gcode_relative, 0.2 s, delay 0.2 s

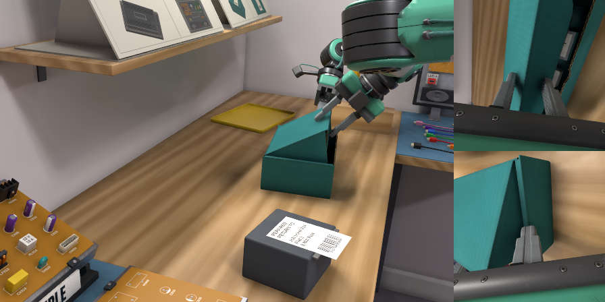R 531 -309 90, 14 58 -80, 4 -81 -58, 0. L 508 -172 138, 65 -3 -76, -76 3 -65, 39. Base. Camera 525 917 468, 18 -92 -36, -98 -21 5

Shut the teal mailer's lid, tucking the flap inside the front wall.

T2 G91 G1 X-7.3 Y0.5 Z-3.0 A0.5 B6.0 C0.4 S62.1
